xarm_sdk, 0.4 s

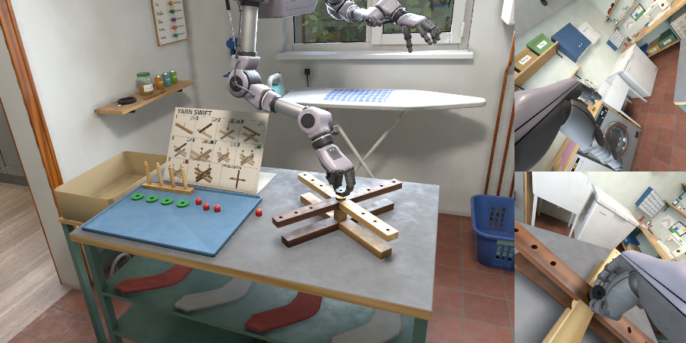R 414 -374 122, 0 1 -100, 94 -35 0, 23, tips 15 28 124, 22 65 125, 5 66 125, -12 42 56, -28 39 51. L 419 318 436, 42 2 -91, -80 47 -36, 96, tips 15 12 123, 26 -105 124, 5 -106 125, -16 -106 122, -40 -102 103. Base. Camera 885 -1393 691, -56 72 -41, 81 58 -7
right.set_servo_cartesian([414.1, -374.5, 121.6, -179.8, -0.6, 69.4])
right.set_gripper_position(200)
right.move_thumb(15.2, 27.6, 123.9)
right.move_index(22.1, 64.9, 125.1)
right.move_middle(5.0, 65.5, 125.0)
right.move_ring(-11.7, 42.2, 56.3)
right.move_little(-27.6, 39.5, 51.2)
left.set_servo_cartesian([418.5, 318.0, 436.2, -158.2, 12.6, -115.5])
left.set_gripper_position(850)
left.move_thumb(15.0, 12.0, 123.1)
left.move_index(25.9, -105.4, 124.4)
left.move_middle(5.0, -106.2, 125.3)
left.move_ring(-16.1, -106.3, 121.7)
left.move_little(-39.7, -102.0, 103.2)
base.move(0.0, 0.0, 0.0)

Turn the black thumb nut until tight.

right.set_servo_cartesian([414.9, -376.3, 121.6, -179.7, -0.2, 21.4])
right.set_gripper_position(68)
right.move_thumb(17.0, 47.8, 117.4)
right.move_index(21.2, 53.1, 121.4)
right.move_middle(5.0, 54.8, 120.3)
right.move_ring(-11.5, 41.4, 56.9)
right.move_little(-27.4, 39.5, 51.1)
left.set_servo_cartesian([418.6, 317.5, 436.1, -158.2, 12.6, -115.6])
base.move(0.0, 0.1, 0.0)
